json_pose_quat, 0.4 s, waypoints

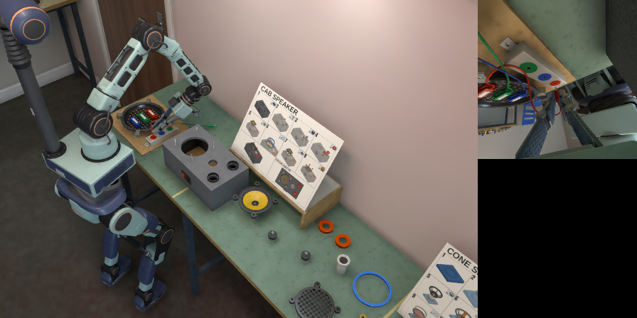R 322 -2 84, -63 44 -64, -57 -82 0, 11. Base. Camera -745 -1190 1532, 56 40 -72, 58 -81 1
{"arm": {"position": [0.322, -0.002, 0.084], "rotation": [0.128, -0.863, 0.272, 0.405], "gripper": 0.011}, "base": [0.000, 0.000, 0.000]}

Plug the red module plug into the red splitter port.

{"arm": {"position": [0.321, -0.003, 0.077], "rotation": [0.125, -0.867, 0.269, 0.400], "gripper": 0.000}}
